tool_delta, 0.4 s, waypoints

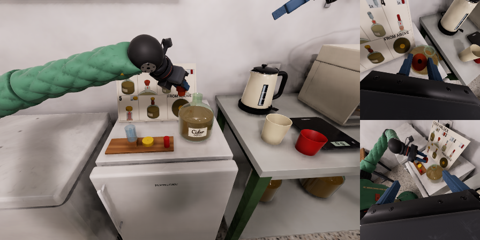R 253 -21 451, -78 60 18, 29 9 95, 110. L 5 204 539, 43 64 64, 83 0 -56, 37. Base. Camera 456, 0 55 83, 100 0 0

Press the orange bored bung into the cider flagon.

R499501500 L518515522499501501490 B500500500
